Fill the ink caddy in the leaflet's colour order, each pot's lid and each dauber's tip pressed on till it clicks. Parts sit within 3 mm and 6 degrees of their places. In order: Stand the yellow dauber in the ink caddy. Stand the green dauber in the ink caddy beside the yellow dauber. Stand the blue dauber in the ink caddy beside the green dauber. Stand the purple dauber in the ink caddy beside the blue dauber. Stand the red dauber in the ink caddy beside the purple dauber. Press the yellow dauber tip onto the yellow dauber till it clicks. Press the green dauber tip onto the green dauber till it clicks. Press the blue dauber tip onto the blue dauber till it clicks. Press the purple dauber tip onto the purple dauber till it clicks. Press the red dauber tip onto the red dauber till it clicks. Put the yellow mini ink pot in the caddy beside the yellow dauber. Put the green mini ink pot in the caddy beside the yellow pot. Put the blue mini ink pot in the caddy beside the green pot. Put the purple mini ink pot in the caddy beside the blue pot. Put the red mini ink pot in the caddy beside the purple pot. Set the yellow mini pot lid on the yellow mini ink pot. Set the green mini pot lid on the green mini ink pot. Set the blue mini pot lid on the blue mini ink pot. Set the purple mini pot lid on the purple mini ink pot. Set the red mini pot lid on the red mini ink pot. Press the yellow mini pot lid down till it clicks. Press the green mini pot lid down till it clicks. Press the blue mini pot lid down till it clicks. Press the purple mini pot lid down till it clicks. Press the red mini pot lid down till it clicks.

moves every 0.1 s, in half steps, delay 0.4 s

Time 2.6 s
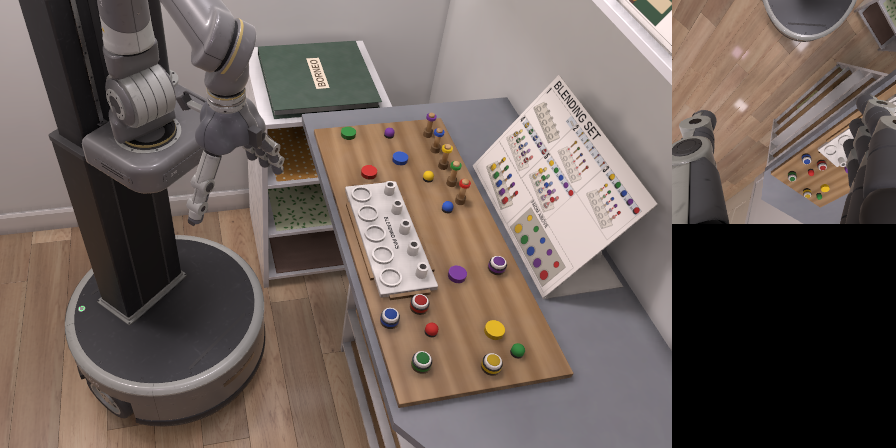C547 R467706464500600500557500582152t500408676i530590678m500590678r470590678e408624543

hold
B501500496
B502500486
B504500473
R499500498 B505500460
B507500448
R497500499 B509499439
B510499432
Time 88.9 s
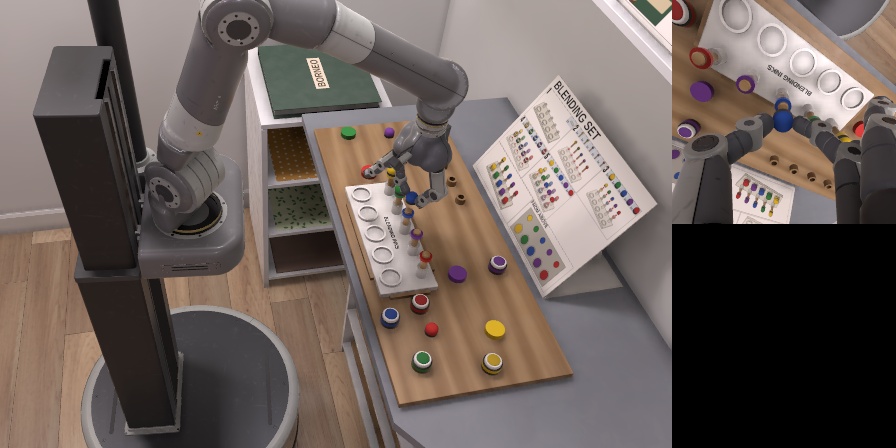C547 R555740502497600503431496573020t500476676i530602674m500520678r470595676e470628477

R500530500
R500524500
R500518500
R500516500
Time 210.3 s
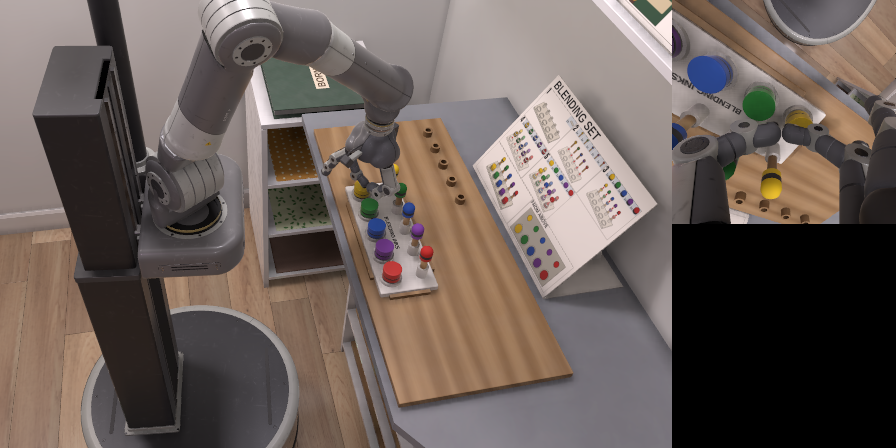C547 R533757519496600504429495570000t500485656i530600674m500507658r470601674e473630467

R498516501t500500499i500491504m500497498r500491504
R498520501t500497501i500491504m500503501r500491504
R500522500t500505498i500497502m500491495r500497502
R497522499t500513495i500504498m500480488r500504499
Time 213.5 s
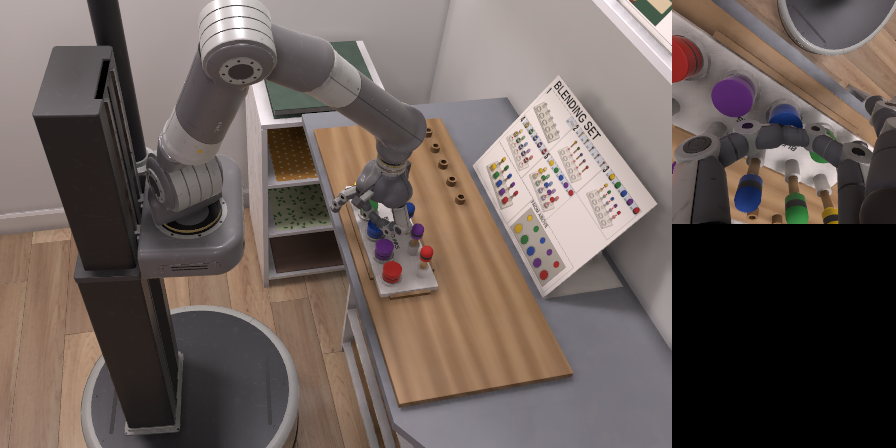C547 R538763498497600503429496570000t500489654i530597675m500505656r470596675e473632460

Rt500517489
hold
R505496479t500513491i500493503m500477483r500492503
R512490448t500510494i500491503m500482488r500491503
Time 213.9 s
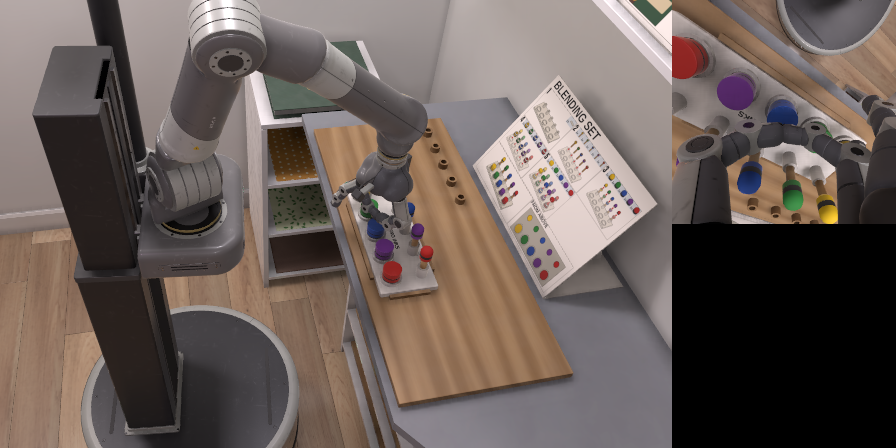C547 R538758498497600503429495570000t500489656i530595676m500505658r470595676e469630461

R516494431t500506496i500491503m500487492r500491503e489504472
R515506434t500502498i500491503m500493496r500491503
R512518454t500498500i500492503m500499499r500492503
R506526483t500497500i500503500m500503500r500503500
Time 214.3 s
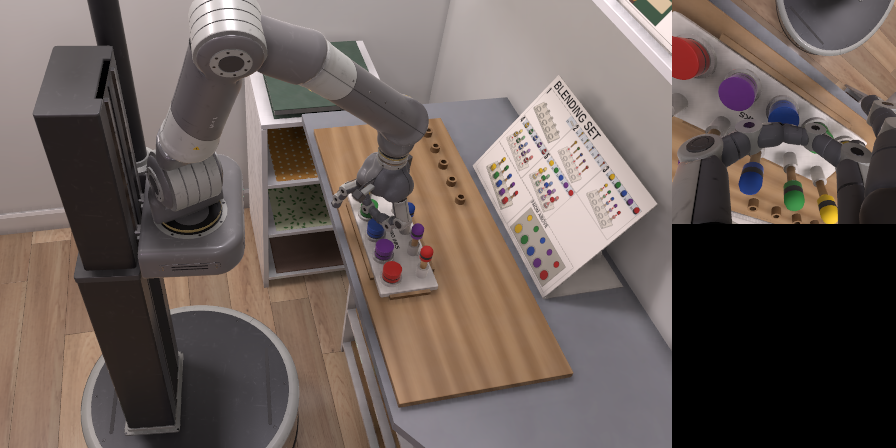C547 R538758497496600503429495570000t500489656i530594676m500505658r470593676e469630461

R502526499t500497500i500515495r500515495
R498522501i500521492r500521492
R498518501t500502499i500520491m500494497r500520490
R498522501t500510495i500513493m500483489
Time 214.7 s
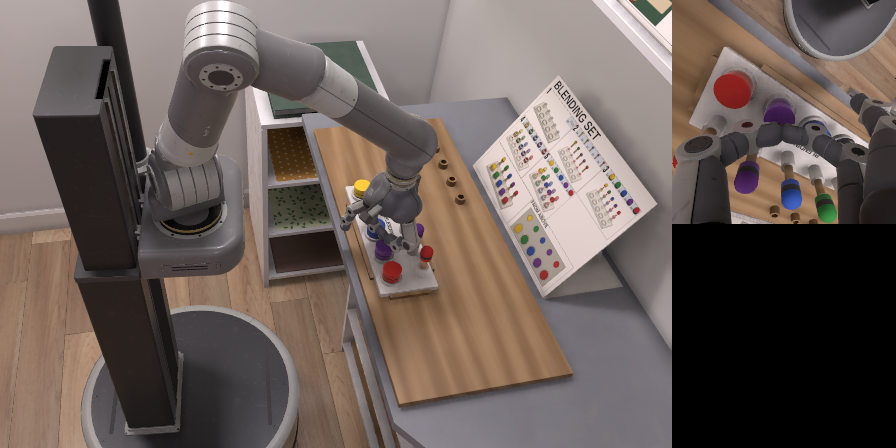C547 R542759483496600504429494570000t500487656i530582680m500506659r470582680e468632455

R498524501t500518490i500503498m500473481r500504498
R496522501t500517493i500497501r500496502
R496512501i500494503m500475484r500492504
R496498501i500493504
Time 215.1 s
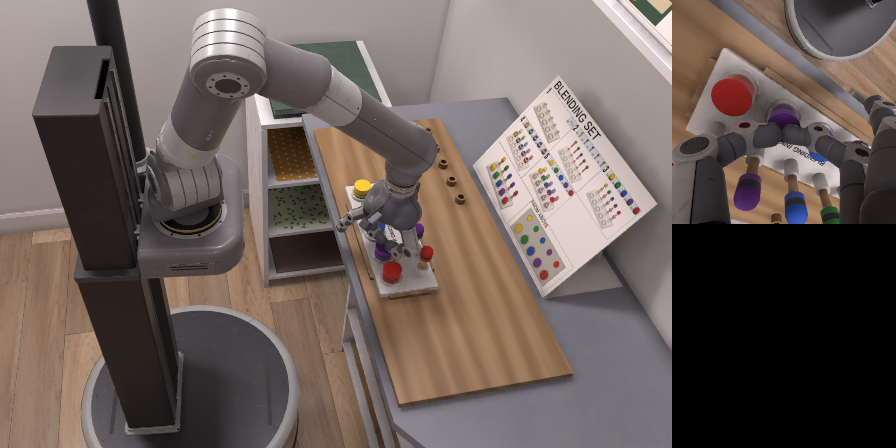C547 R542763483497600503429495570000t500485654i530600674m500507657r470600674e471633453

R497484503t500516493i500493503m500474483r500494503
R497472503m500473482
R498474501t500516491i500497501m500473480r500497502
R500488500i500499501r500498501
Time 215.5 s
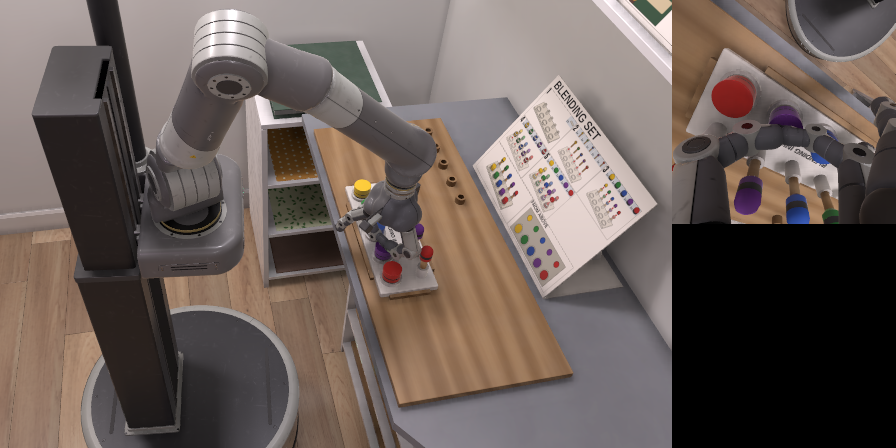C547 R542763483497600503429496570000t500489652i530602672m500505655r470602673e471634453

Rt500517490m500472479
hold
hold
R505496479
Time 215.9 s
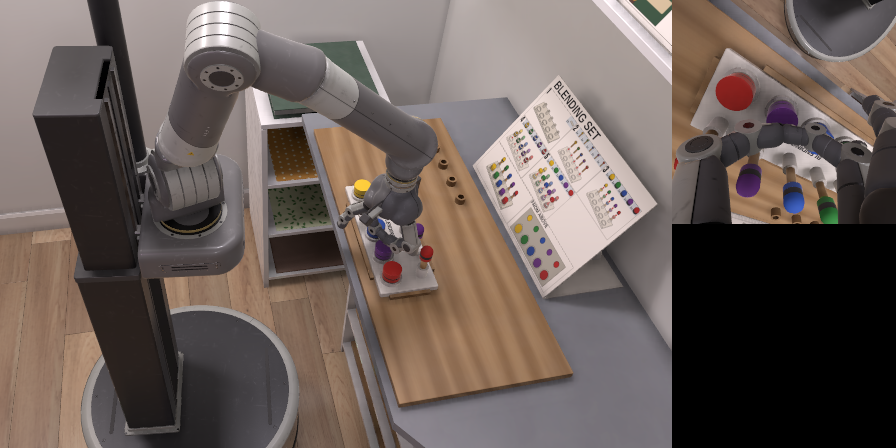C547 R542759483496600503429495570000t500489655i530595676m500505658r470596676e468632455

R512490448t500513492i500494503m500477483r500492503
R516494431t500509495i500491504m500482488r500491504
R515506434t500505497i500491504m500487492r500491503
R510518455t500502498i500492503m500493495r500491503
